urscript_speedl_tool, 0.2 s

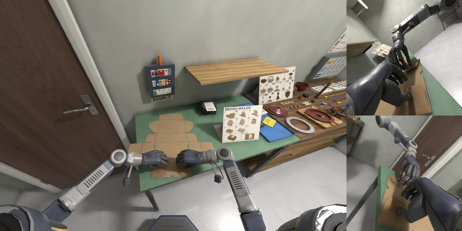R 51 638 278, -42 91 6, -90 -42 13, 28, tips 15 27 124, 21 70 125, 4 69 125, -12 70 122, -28 72 109. L -61 637 274, 42 91 8, -89 42 -19, 27, tips 16 -28 124, 21 -69 125, 4 -70 125, -12 -70 122, -28 -72 109. Base. Head 0 43. Camera 669, 0 68 73, 100 0 0

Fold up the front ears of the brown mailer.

speedl(in_tool([-0.003, 0.003, -0.009, 0.00, 0.00, 0.00]), a=5) # right
rq_move(172) # right
set_thumb([0.000, -0.007, 0.000]) # right
set_index([0.000, 0.000, 0.000]) # right
set_middle([0.000, 0.000, 0.000]) # right
set_ring([0.000, 0.000, 0.000]) # right
set_little([0.000, 0.000, 0.000]) # right
speedl(in_tool([0.003, -0.001, -0.009, 0.00, 0.00, 0.00]), a=5) # left
rq_move(176) # left
set_thumb([0.000, 0.000, 0.000]) # left
set_index([0.000, 0.000, 0.000]) # left
set_middle([0.000, 0.000, 0.000]) # left
set_ring([0.000, 0.000, 0.000]) # left
set_little([0.000, 0.000, 0.000]) # left
set_base([0.000, 0.000, 0.00])
set_head([0.00, 0.00])
